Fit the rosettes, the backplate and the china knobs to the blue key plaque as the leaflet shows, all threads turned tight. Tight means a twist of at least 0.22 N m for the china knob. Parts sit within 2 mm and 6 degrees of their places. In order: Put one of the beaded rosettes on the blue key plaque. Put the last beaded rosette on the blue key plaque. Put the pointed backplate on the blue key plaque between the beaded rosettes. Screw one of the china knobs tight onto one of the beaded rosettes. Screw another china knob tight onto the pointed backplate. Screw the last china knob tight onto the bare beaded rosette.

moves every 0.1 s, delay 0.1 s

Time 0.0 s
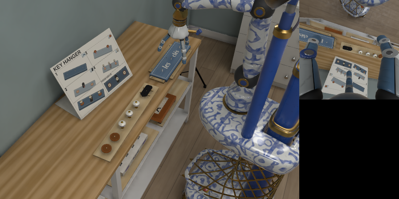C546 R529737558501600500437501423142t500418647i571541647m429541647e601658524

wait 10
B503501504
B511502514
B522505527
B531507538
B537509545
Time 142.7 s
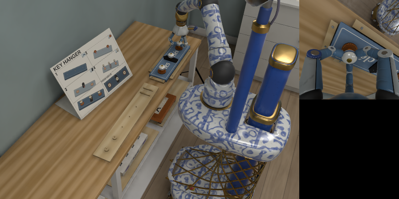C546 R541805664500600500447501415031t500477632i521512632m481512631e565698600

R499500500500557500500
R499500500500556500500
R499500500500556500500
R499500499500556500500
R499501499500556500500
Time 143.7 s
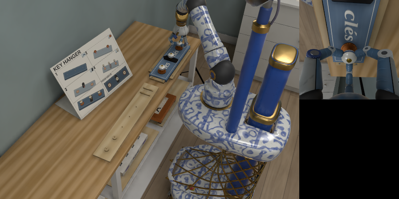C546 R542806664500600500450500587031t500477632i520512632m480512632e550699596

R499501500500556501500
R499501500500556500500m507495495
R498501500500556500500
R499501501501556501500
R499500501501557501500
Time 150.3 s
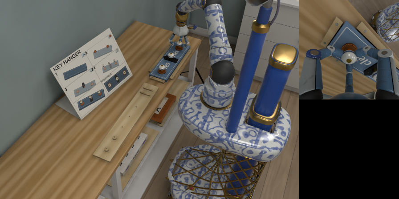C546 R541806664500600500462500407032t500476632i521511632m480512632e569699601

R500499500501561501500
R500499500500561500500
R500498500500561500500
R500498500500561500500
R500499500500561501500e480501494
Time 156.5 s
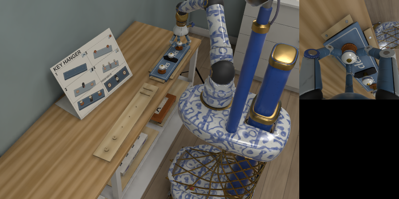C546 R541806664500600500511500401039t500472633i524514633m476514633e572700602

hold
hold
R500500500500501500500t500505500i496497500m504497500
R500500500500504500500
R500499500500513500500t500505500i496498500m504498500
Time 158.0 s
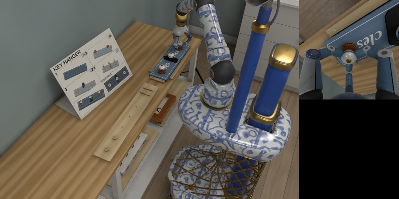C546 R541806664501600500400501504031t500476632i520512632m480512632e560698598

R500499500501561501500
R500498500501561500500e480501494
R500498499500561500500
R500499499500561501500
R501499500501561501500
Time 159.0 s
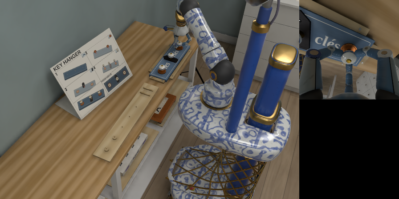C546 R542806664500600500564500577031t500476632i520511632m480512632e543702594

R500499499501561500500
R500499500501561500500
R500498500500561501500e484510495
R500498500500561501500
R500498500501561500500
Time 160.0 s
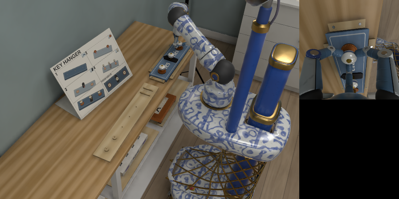C546 R542806664500600500544500410031t500476632i520512632m480512632e530711590

Rt500504498i495497497m504495497
R500498500t500503498i496498498m503496498
hold
R500497500
hold
R500497499
hold
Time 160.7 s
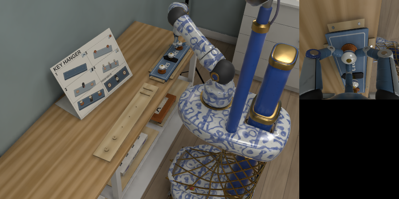C546 R542806664500600500543500410032t500476632i520512632m479512632e530711590

hold
hold
R500498500500499500500t500502499i498499499m502498499
R500498500500496500500t500501500i499500500m501500500
R500499500500485500500t500499500i501500500m499500500
R500499500500473500500t500498500i501501500m499501500
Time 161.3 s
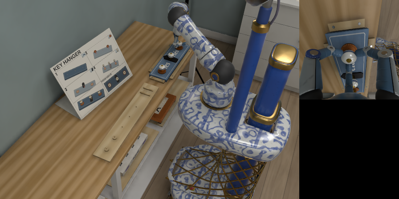C546 R542806664500600500546500411033t500475632i521512633m479512633e530711590

R500499500500458500500t500498499i502501499m498501499
R500499500500446499500t500498499
R500500500500440499500
R500499499500439499500t500499500i501500500m499501500e510492502
R501500499500439500500t500500501
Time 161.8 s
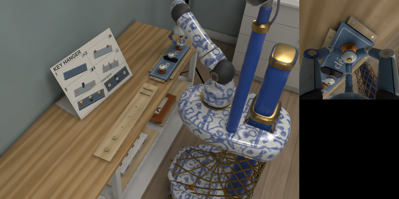C546 R542806664501600500595500470038t500472632i523514632m477512632e534706591

R500500500499440500500m499501501
R500499501499440499500i501500501
R500499500500439499500
R500500499500439500500
R500500500500439500500
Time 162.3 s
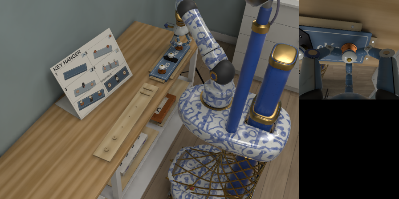C546 R542806664501600500570499572039t500472633i524513633m476513633e541702593

R500500501499439499500
R500499500500439499500
R500499500500440499500
R500500499499440499500
R500500500499439499500
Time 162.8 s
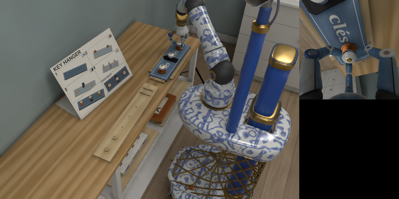C546 R542806664501600501467500594039t500472633i524514633m476514633e550699595

R500500500499439500500
R500500500500440500500
R500500500500440500500
R500500499499439499500
R500500500499439499500
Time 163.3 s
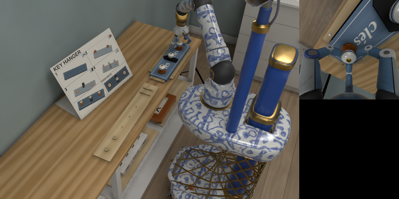C546 R541806664500600500401500513039t500472633i524514633m476514633e559698598

R500500500500439500500
R500500500500440500500e513500503
R500499499500440499500
R500500499500439499500
R500500500500439500500
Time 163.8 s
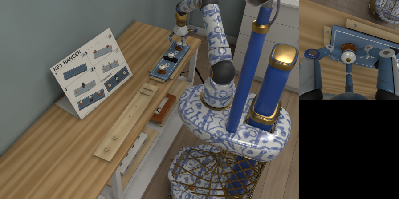C546 R541806664501600500444501417039t500472633i524514633m476514633e566698600

R500500500499443500500
R500500500500464500500
R500500500500486500500
hold
hold
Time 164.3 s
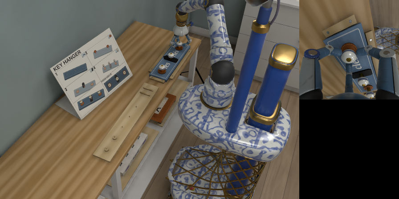C546 R541805664500600500518500402039t500472633i524514633m476514633e572700602

hold
hold
R500501499
hold
R500501500
hold
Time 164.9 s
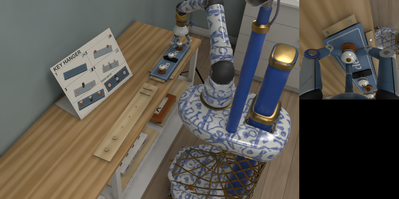C546 R541806663500600500518500402039t500472633i524514633m476514633e572700602

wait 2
R500500501500501500500t500505500i495498500m505498500
R500500501500504500500
R500500501500513500500t500505500m504498500
R500499500500524500500t500501499i497498498m502499498
R500499500500540500500t500503497i494497495m505497496
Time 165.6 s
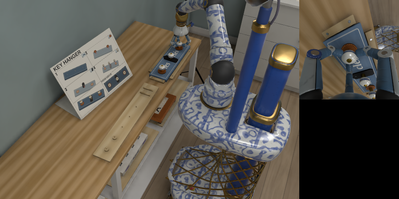C546 R541806664500600500510500400033t500476633i522512633m479513633e571700602

R500500500500554501500i493496495m506496496
R500499501501560501500t500504497m506496496
R500498501501561500500t500505498i492496496m506495496
R500498500500561500500
R500498500500561500500m506495496
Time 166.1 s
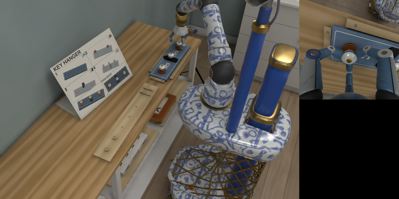C546 R541806664500600500426500432031t500476632i521512632m480512632e565699600

R500498500500561500500
R500499500500561501500t500505497
R500499500501561501500
R500498500501561500500
R500498500500561500500
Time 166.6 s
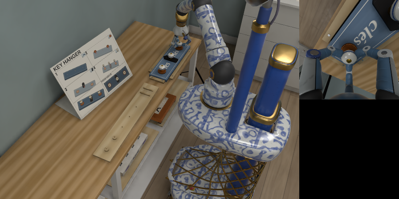C546 R542806664500600500407500536031t500476632i521512632m480512632e556699598

R500499500500561501500
R500499500500561501500
R500499500501561501500
R500498500501561500500
R500498500500561500500e481506494
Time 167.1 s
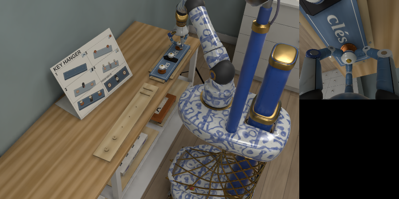C546 R542807664500600500491500600031t500476632i520511632m480511632e548700596

R500499500500561501500
R500499500501561501500
R500498500501561500500
R500499500500561500500
R500499500500561501500
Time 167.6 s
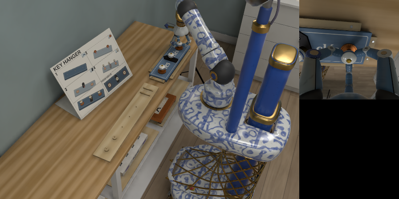C546 R542807664500600500585500552031t500476632i520512632m480511632e540704593

R500499500500562501500
R500499500500562500500
R499498500500561500500
R500498500501561500500
R500499500501557500500e487511496
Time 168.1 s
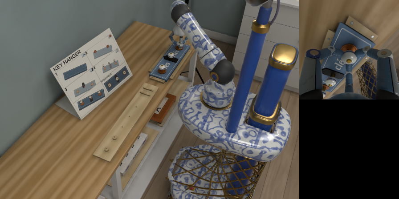C546 R542807664500600500584500446031t500476632i520512632m480512632e533709592

R500499500500537500500
hold
R500499500500502500500i493495495
hold
Rt500503499i496497497m504497498
R500498500500499500500t500501499i498499499m501499499
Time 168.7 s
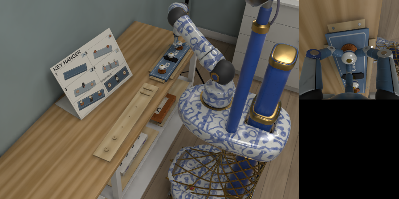C546 R542807664500600500543500410031t500476632i520512632m480512632e530712590

R500498500500496500500t500499500i500501500m499500500
R500499500500485500500t500499500i501501500m499501500
R500499500500473500500t500498500m499501500
R500499500500458499500t500497500i502500500m498501500
R500499499500446499500
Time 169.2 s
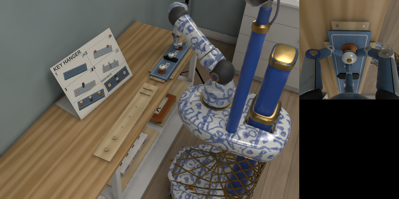C546 R542806664500600500561500421035t500475632i522514633m478513632e531710591

R500500499500440499500t500499500
R500500500499439499500
R500500500499439499500e511493504
R500499500499439500500i501500500
R500499500500439500500m499501500
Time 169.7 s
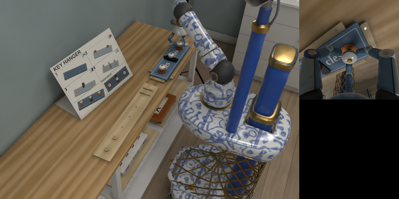C546 R542806664501600500599499514038t500472632i523514633m477513632e537706592

R501500501500439500500
R500500500500439499500
R500500500499439499500
R500499500499440499500
R500499500499440500500
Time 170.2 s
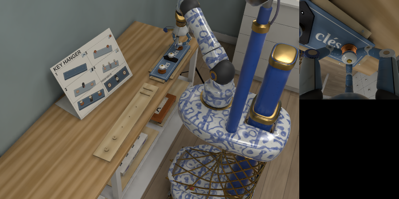C546 R542806664501600500531499595040t500472632i524514633m476514632e544701594

R500499500500439500500
R500499500500439500500
R500500500500439499500
R500501500499439499500
R500500499499439499500
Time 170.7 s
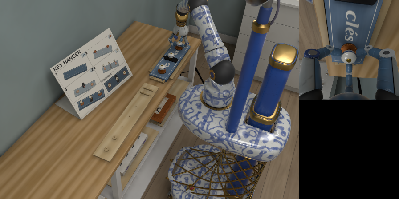C546 R541806664500600501429500571040t500472632i524514633m476514632e553699597

R500500499500440500500
R500499500500440500500
R500499500500439499500e513500503
R500500500500439499500
R500500499499439499500
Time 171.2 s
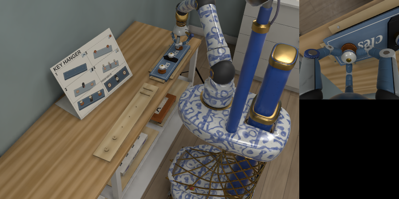C546 R541806664500600500405500468040t500472632i524514633m476514632e561698599

R500500500499440500500
R500500500500444500500
R500500500500464500500
R500500500500486500500
R499500500
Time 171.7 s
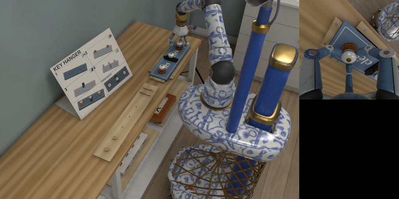C546 R541806664500600500473500404040t500472632i524514633m476514632e569700601

hold
Rt500503500i497499499m502499500
R501500500500501500500t500505500i495498499m504498500
R501501501500504500500i495498500
R501501501500513500500t500498500i496498500m504498500
R500500500500524500500t500499500i499499500m500499500
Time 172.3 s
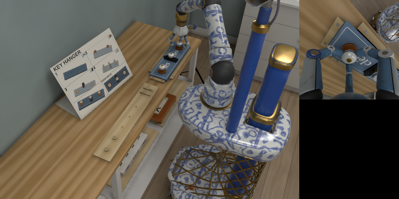C546 R541806664500600500472500404033t500476632i521513633m478513632e569700601

R500500500500538500500t500503498i494496496m505497497
R500500501500550500500t500508496i489494493m510494493
R500500501501555501500t500510495i486493491m513492491
R500499501501556501500t500508496i487494492m512492492
R500499500500557500500m511492493
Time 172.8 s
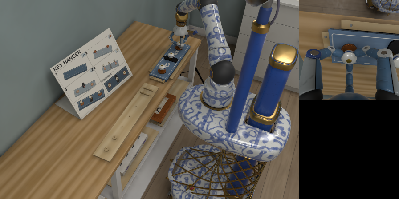C546 R542807664500600500416500446030t500477631i521510632m481513631e564699600

R500499501500557500500
R500499500500557500500
R500499500500557501500
R500499500500556501500
R500499500501556500500
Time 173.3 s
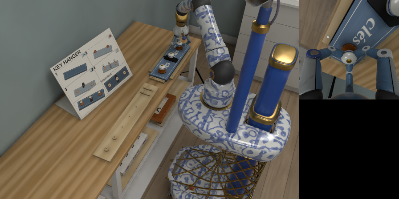C546 R542807664500600500410500545030t500477631i520510631m481512631e556699598

R500499500501557500500
R500499500500557501500
R500499500500556501500t500506497i488497494m509493494e483505495
R500499500501556500500t500504498i490498496m507493496
R500499500501557500500t500506497i488499495m507492495
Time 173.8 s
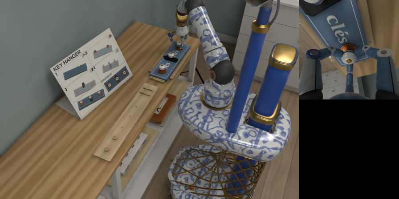C546 R542807664500600500491500600030t500477631i521509631m482513631e548701596

R500499500500557501500t500507497i486499494m508489494
R501499500500557501500t500509495i487499493m508486492
R500499499501555500500i488500494m507484492
R500499499501543500500t500509495i489500495m506482492
R500499498500529500500i491501496m504480492
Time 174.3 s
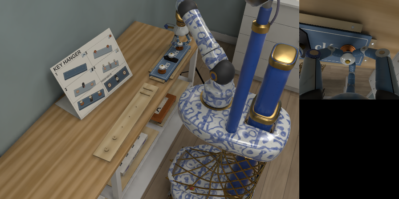C546 R542807665500600500580500560028t500476632i517507630m485519631e540704594

R500499498500521500500m502478492
R500499499500492500500i492503497m500478493
hold
R499499498i495501498
hold
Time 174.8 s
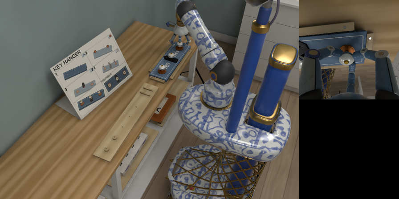C546 R542807665500600500588500548027t500475632i513510629m485517631e540705594

Ri498498500
R499499496t500505498i499499500m502489497
R499499494t500501500i499500500m501500500
R499498493t500499500i500501499m499500500
Rt500498500i501501499m498499500
Rt500497500i500500499m497499500
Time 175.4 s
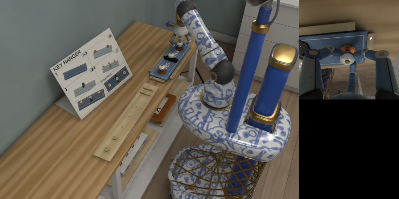C546 R542806665500600500588500548031t500474632i515512631m486521632e540704593

R500499498t500497499i500500498m497499499
Rt500496500i506502499m493500499
Rt500498500i508502500m493499500
Ri509501501m492495500
R500496499t500496503i509503506m491498505
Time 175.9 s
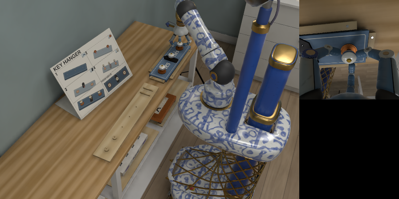C546 R542806664500600500588500548041t500470632i522515631m479520632e539704593

R500489499t500495505
R500478499t500496504
R500466499
R501457495
R503452489
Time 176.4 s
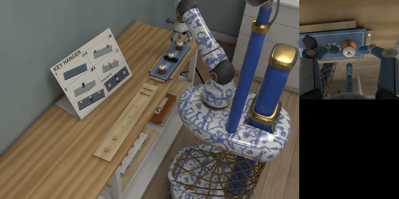C546 R542797663500600500588500548054t500465637i531518636m470518636e540699590

R506454479
R509459469
R510467462
R511476460
R509485465
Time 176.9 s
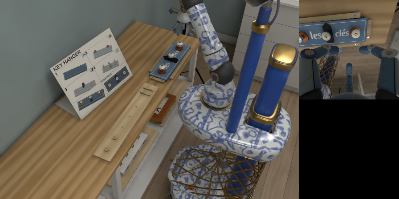C546 R545775651500600501588500548054t500465637i531518636m470518637e544682576

R507492474
R504497484
R502499493
hold
hold
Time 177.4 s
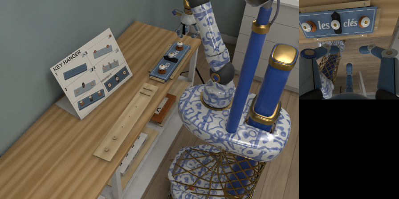C546 R549771639500600501588500548054t500465637i531518636m470518637e547674566

hold
hold
hold
hold
hold
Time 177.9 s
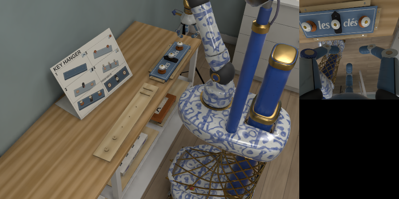C546 R549771639500600500588500548054t500465637i531518636m470518637e547674566

hold
hold
hold
hold
hold
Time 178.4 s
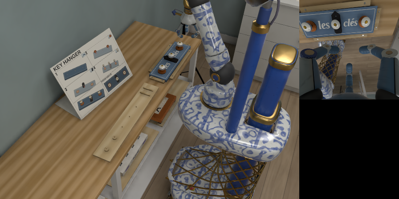C546 R549771639500600500588500548054t500465637i531518636m470518637e547674566

done
